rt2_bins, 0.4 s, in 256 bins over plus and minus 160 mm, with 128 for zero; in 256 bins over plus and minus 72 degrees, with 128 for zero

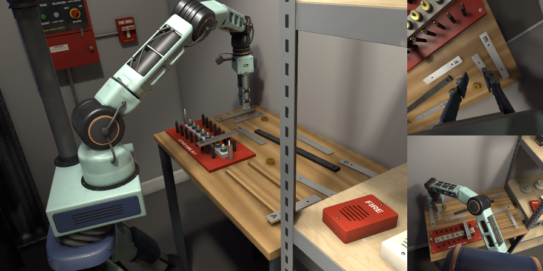R 536 366 85, 0 -1 -100, 8 100 -1, 41. Base. Camera 109 -840 577, 19 88 -44, 96 -25 -10

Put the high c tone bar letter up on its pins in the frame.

0 145 148 103 128 128 158 179 128 128 128
